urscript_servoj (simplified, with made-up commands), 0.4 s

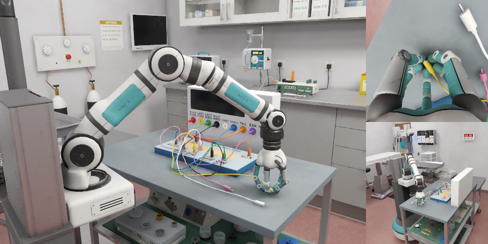R joints 26 40 85 -2 55 -117, 613 -275 15, 0 -3 -100, -5 100 -3, 26, tips 0 -20 146, 18 -6 146, 14 18 146, -12 16 146, -18 -6 146. Torso joints 602. Base. Camera -259 -909 537, 59 77 -26, 79 -61 -2
servoj([0.4502, 0.6974, 1.4751, -0.0366, 0.9516, -2.0493])
rq_move(213)
set_thumb([0.000, -0.020, 0.146])
set_index([0.018, -0.006, 0.146])
set_middle([0.014, 0.018, 0.146])
set_ring([-0.012, 0.016, 0.146])
set_little([-0.018, -0.006, 0.146])
set_torso([0.602])
set_base([0.000, 0.000, 0.0000])

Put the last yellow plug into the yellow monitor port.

servoj([0.3037, 0.6262, 1.6385, -0.5372, 0.8101, -1.5625])
rq_move(215)
set_index([0.018, -0.006, 0.147])
set_middle([0.013, 0.017, 0.146])
set_ring([-0.012, 0.016, 0.147])
set_little([-0.019, -0.006, 0.147])
